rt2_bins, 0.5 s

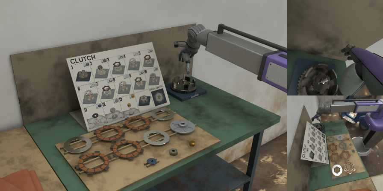R 887 38 124, -2 3 -100, 93 -37 -2, 93, tips 15 -37 106, 21 130 99, 4 131 104, -13 126 104, -33 121 81. Base. Camera -258 863 656, 80 -42 -44, -46 -89 1

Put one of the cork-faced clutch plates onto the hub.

0 87 153 128 126 129 125 0 128 136 136 128 121 134 128 120 135 127 124 132 130 124 134 128 128 128
